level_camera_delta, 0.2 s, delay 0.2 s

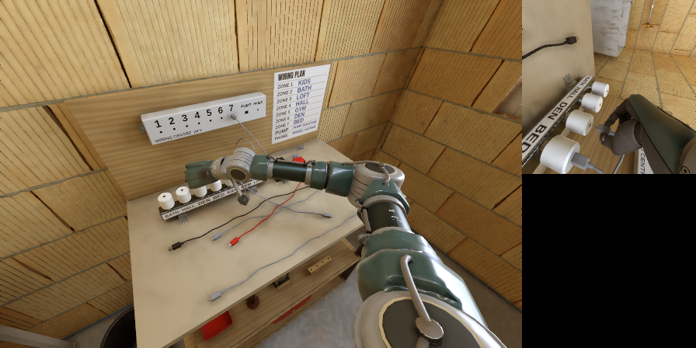R -218 448 499, -41 55 73, -87 1 -50, 3, tips 16 33 124, 16 58 126, 7 44 65, -10 42 58, -22 41 53. Base. Head -33 41. Camera 600, 0 65 76, 100 0 0

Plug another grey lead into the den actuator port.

R501515501503500501497t500507498i501494498m500500501r500500500l500500500 B500500500 E501500
